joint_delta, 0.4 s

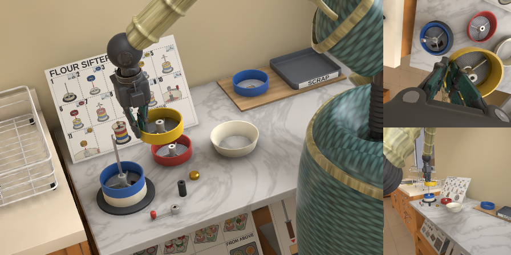R joints 144 10 29 105 -32 -50 74, 709 -59 245, 1 0 -100, -55 -83 -1, 8. Torso joints 628. Camera -258 927 1208, 51 -63 -58, -82 -56 -11

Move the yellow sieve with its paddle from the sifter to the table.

R509515448610457599523492
